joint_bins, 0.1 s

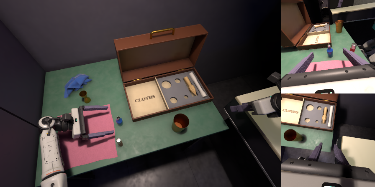R joints 139 35 -115 95 -65 77 -141, 518 -158 1021, 37 9 -93, 24 -97 0, 50. L joints 92 66 -96 41 -25 96 -95, 525 441 904, 26 -85 -47, -96 -29 1, 128. Torso joints 207. Base. Camera 253 280 1584, 53 -1 -85, -3 -100 -1

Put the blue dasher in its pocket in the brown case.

128 128 128 127 128 129 128 100 127 127 131 125 125 131 128 255 127 128 128 128
